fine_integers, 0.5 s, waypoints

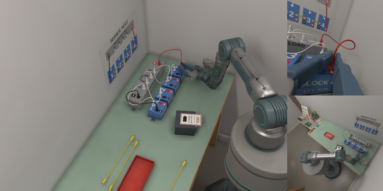R 671 -395 89, 99 -14 0, -14 -99 0, 8. Camera -12 893 1447, 41 -52 -75, -83 -56 -7
67120,-39482,8861,21525,-1463,21481,834

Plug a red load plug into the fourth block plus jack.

68089,-39665,9075,23741,-1632,19199,1758
